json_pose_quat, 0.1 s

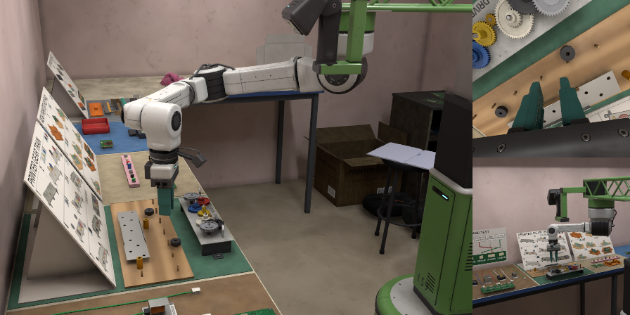R 796 123 93, -1 -1 -100, 22 98 -1, 25. Base. Camera 806 1259 626, -15 -93 -34, -99 15 2
{"arm": {"position": [0.796, 0.123, 0.093], "rotation": [0.003, -0.111, -0.994, 0.005], "gripper": 0.025}, "base": [0.000, 0.000, 0.000]}

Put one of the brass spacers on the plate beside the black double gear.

{"arm": {"position": [0.820, 0.171, 0.093], "rotation": [0.000, -0.133, -0.991, 0.000]}}
